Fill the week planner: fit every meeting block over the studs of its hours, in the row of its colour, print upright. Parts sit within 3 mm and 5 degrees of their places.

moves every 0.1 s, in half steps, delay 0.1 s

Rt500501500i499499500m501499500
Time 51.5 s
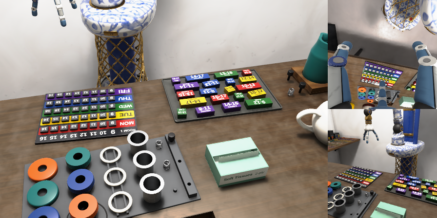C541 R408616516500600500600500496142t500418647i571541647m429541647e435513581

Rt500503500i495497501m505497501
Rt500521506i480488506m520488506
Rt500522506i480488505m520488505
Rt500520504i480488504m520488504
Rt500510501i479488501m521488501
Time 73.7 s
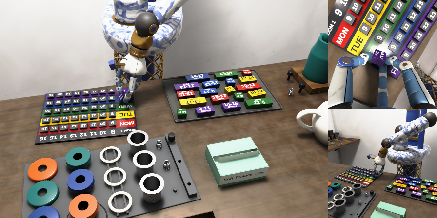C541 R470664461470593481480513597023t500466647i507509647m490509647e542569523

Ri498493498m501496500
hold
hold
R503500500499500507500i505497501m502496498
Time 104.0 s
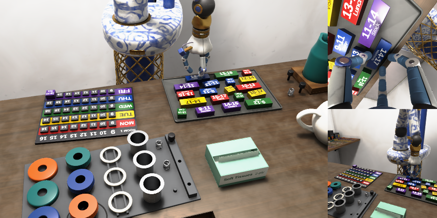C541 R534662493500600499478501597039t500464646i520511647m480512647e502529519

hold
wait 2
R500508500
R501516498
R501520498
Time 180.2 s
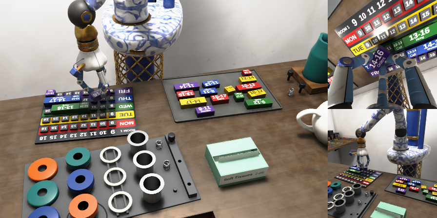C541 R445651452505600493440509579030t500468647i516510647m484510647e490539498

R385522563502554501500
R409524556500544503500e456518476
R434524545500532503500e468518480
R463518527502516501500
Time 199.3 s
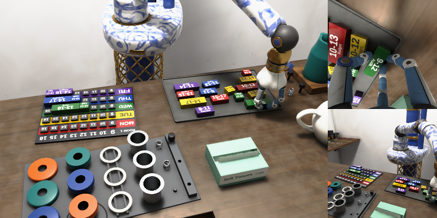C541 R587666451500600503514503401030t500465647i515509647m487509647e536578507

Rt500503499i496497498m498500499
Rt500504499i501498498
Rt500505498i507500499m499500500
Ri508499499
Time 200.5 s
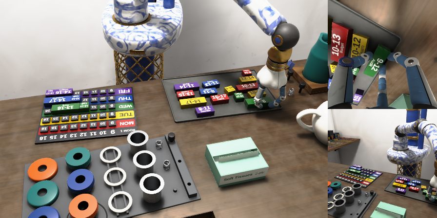C541 R587664451500600503514503401033t500467648i521509647m485509648e535577507

R450454496
R418458494
R391468494
R377478492e455418513
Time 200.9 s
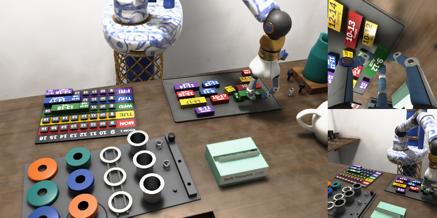C541 R577654451500600503514503401033t500467648i521509647m485509648e531562510

R371486493
R371492493
R369496492500502503500
R369498492
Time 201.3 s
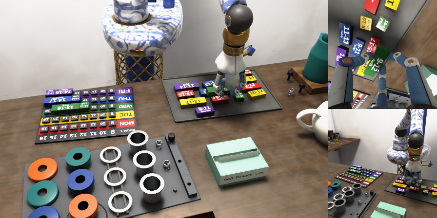C541 R552651450501600503514503401033t500467648i521509647m485509648e520546511

R372498492
R371498490
R369498492
R371500493e451482487
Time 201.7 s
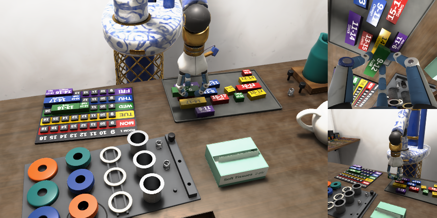C541 R520651449500600503513503401033t500467648i521509647m485509648e507537509

R372500492
R372500492
R372504492500502503500
R374510493
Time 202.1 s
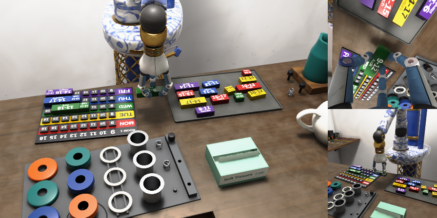C541 R491651448500600503513503401033t500467648i521509647m485509648e494533506

R379518492
R391524494
R414524496
R438524498e476518476
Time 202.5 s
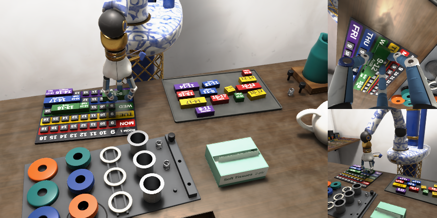C541 R464655447499600503512503401033t500467648i521509647m485509648e482535500

R466518499e491514483
R486512499
R496506499
R500504500
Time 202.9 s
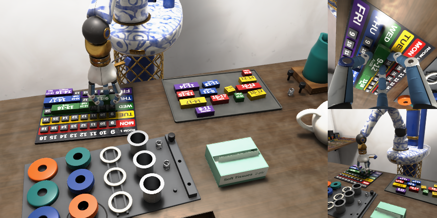C541 R455659447499600503512503401033t500467648i521509647m485509648e478538497

hold
R500500500
hold
hold
R500500500
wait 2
R501506498503500500500
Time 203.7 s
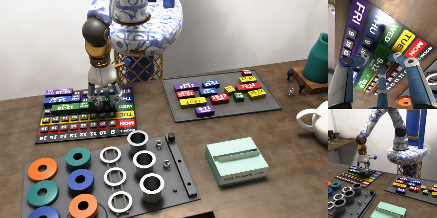C541 R455660447499600503512503401033t500467648i521509647m485509648e478538496

R501510498504498498500
R498512499
R497512500
R497512500
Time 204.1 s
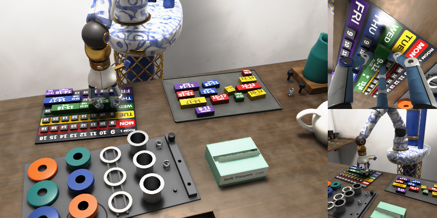C541 R455662447500600505513505401033t500467648i521509647m485509648e477540494

R500510500
R500508500
R500508500
R500506500
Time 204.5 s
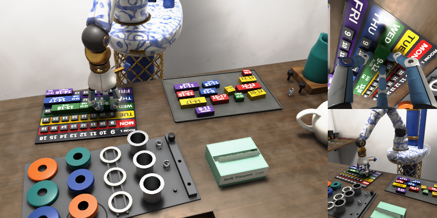C541 R454664447500600505513505401033t500467648i521509647m485509648e477541493

hold
hold
Rt500495500i498504499m496503500
Rt500492500i497506499m493504500
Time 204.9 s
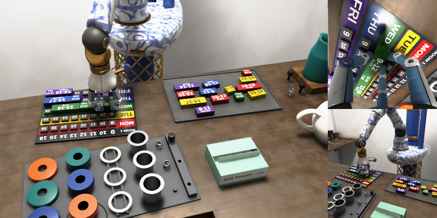C541 R454665447500600505513505401033t500467648i521509647m484509648e477541493

Rt500490499i497507499m494503499
Rt500497499i500501500
Rt500503500i502498501m500500499
Rt500506500m502499500
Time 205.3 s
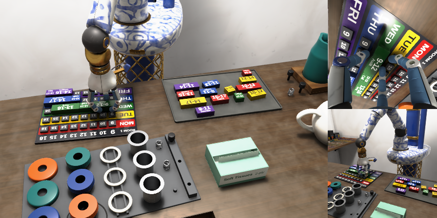C541 R454665447500600505513505401043t500458647i518515646m479512647e477541493

Ri501498500
hold
hold
R500486500
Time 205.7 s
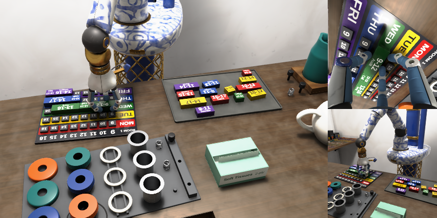C541 R454665447500600505513505401039t500463647i520512646m480511647e477541493

R500472500
R503462502500496500500
R511460506500488500500
R535464514502464501500
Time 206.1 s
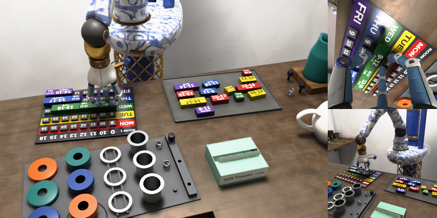C541 R455658447500600505516505401038t500464647i520511646m481511647e477538496

R557472524502440501500
R575486533502422501500
R585496538502412501500
R589498539503406500500
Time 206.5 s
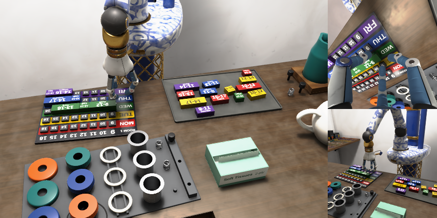C541 R469654453496600504560506421038t500464647i520511646m481511647e480532503

R588500540503406500500
R586500539500408500500e523488528
R589500539500408500500e525488527
R588498540502408501500e520490523
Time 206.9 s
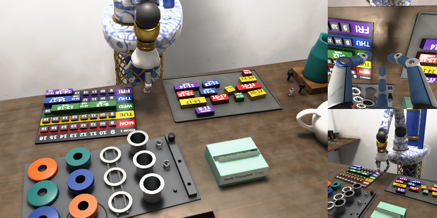C541 R489654461494600501598507481038t500464647i520511646m481511647e485528510

R586498539502406501500e520492520
R588500540500406500500
R588500540500408500500
R588500540500408500500
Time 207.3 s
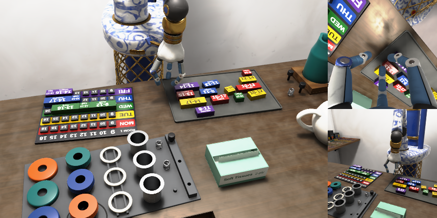C541 R508654469493600496585508551038t500464647i520511646m481511647e490526515

R586500539500408500500
R588504540500406500500
R586508539500408500500
R580514537500414497500
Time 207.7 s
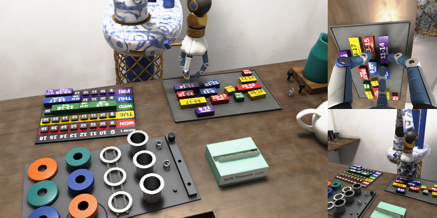C541 R528654478496600492530509595038t500464647i520511646m481511647e494527516

R574518532500420497500
R558522527501436498500
R541522519501456498500e525518491
R523518510498476499500e520512498
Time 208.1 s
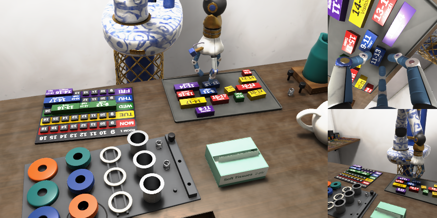C541 R542658483501600492479508597038t500464647i520511646m481511647e499531513

R509512505498490499500e510508497
R502508501
hold
hold
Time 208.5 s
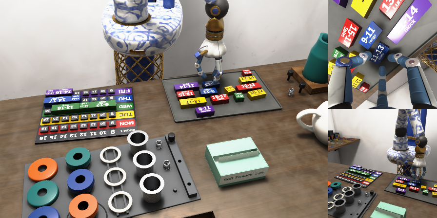C541 R546661485502600491467509594038t500464647i520511646m481511647e502533512

hold
R500500500
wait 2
R498508499
R497516500
R499518502
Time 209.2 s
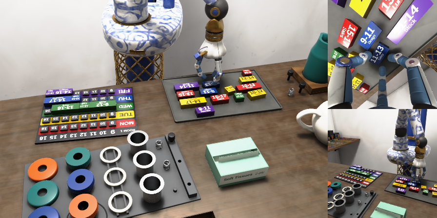C541 R545663485503600491468509594038t500464647i520511646m481511647e503533512

R500516500
R500512500
R500506500t500501499
R500502500
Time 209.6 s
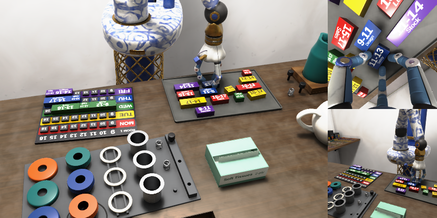C541 R545666485503600491468509594038t500464647i520511646m481511647e505535511

R500502500
hold
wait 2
Rt500502500i495497500m505498500
hold
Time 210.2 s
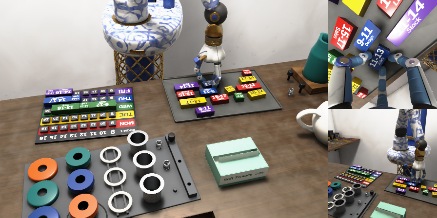C541 R545666485503600491468509594038t500465646i520511646m481511647e505536510

hold
Rt500501501
Ri498498500m502497499
Rt500502501i498498500
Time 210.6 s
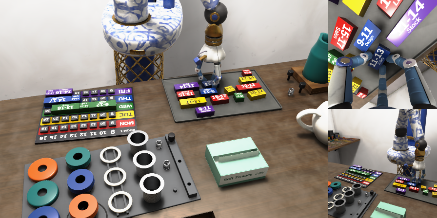C541 R545666485503600491468509594031t500465647i515509647m485510647e505536510

Rt500503500i497498500m502496499
Rt500504499m502497498
Rt500504498i498498499
Rt500505497i499498498m501498498
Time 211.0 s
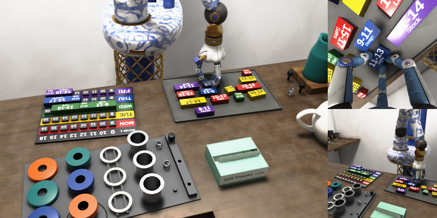C541 R545666485503600491468509594029t500466647i514509647m486508646e505535511

Rt500505497i501498498
Rt500505497i503498498m500499500
R500498500
R500488500
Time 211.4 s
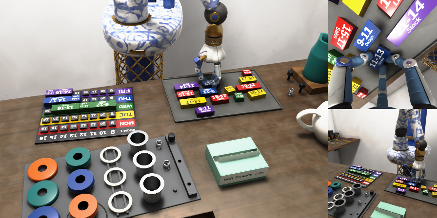C541 R545666485503600491468509594029t500467645i515509645m486509646e505536510

R498474499
R497464498500504500500
R492456494500514500500
R482454481500536500500
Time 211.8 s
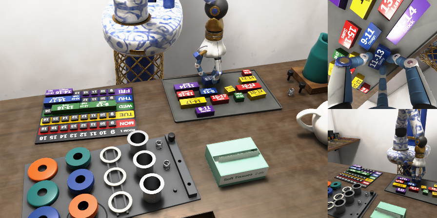C541 R545660484502600491470509595029t500467645i516509645m486509646e502533512

R469458468500562500500
R459470458502582501500
R454480454502592501500
R453488456500594500500
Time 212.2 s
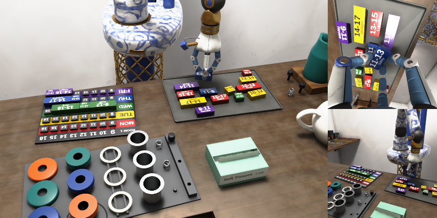C541 R537652477498600491522509597029t500467645i516509645m486509646e498528516

R452494457499596502500
R449498458499596502500
R448500462500596500500
R449498465500596500500e508506493
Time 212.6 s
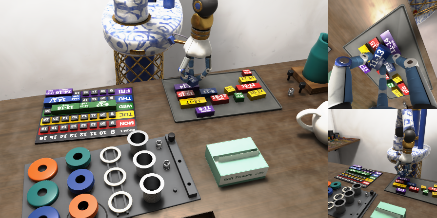C541 R526651468493600495582509557029t500467645i516509645m486509646e497529515

R449498465499596502500
R449500468499596502500
R447500471500596500500
R447500474500596500500
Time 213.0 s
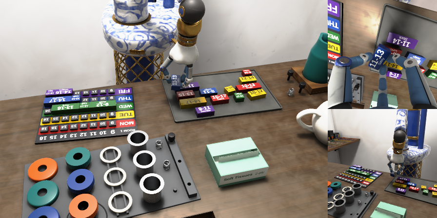C541 R514651461491600501599509485029t500467645i516509645m486509646e498530513

R447500477500596503500
R446500478500596503500
R445500480500596500500
R444498481498596499500
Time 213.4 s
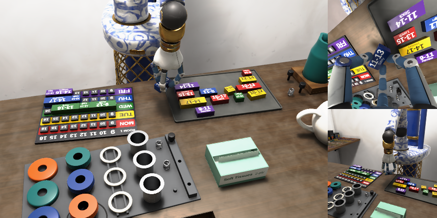C541 R502651456494600508562510422029t500467645i516509645m486509646e497532510

R444498484499594502500e496506492
R443500489499596502500e499506492
R445500490500596500500e493504492
R444500494500596500500
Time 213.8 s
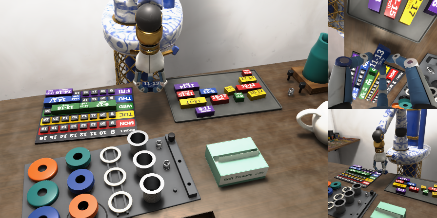C541 R491651454500600509502509400029t500467645i516509645m486509646e495533507

R442500496500596500500
R444498497499596502500
R443500499499596502500
R442500503500594500500
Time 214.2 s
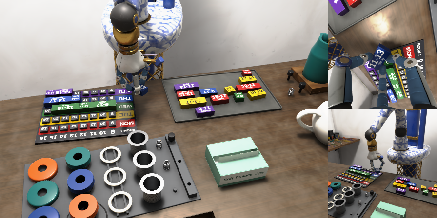C541 R479651453506600507433509426029t500467645i516509645m486509646e492533506

R441500504500596500500
R441498507499596502500e501502496
R441498510499596502500e505504496
R443500511499596502500
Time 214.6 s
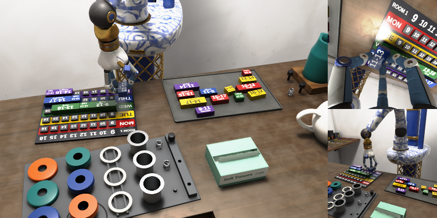C541 R466651454509600501401509492029t500467645i516509645m486509646e491533505

R442500513500596500500
R441504517500596500500
R442508519500594500500
R445516518500590500500
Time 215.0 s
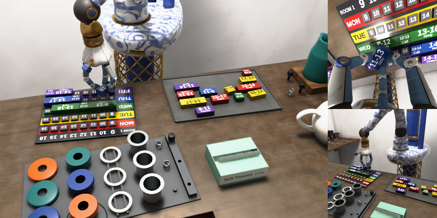C541 R451651458507600493428510569029t500467645i516509645m486509646e491534503

R450524519500582503500
R459526516500566503500e508526476
R472522513500546500500
R485518506500526500500
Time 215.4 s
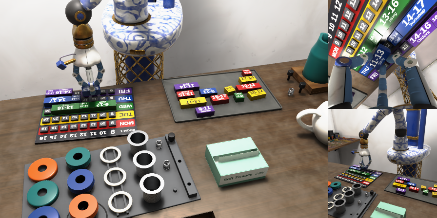C541 R441656461502600491476509597029t500467645i516509645m486509646e491539499

R493514502499510502500
R499508502499502502500
R500502500
R500500500
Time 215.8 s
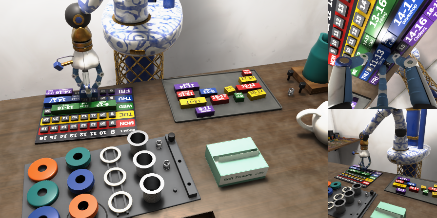C541 R439659462501600490485510598029t500467645i516509645m486509646e490541497

hold
R500500500
R500500500501500498500
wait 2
R500502497508504496500
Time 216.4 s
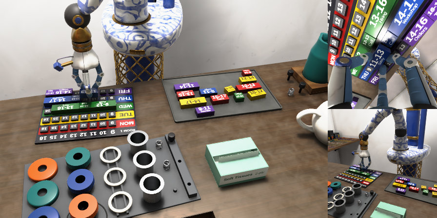C541 R439659462502600491485509598029t500467645i516509645m486509646e490541496

R499506494515506491500
R498510496511504493500
R500510500504502498500
R499512502
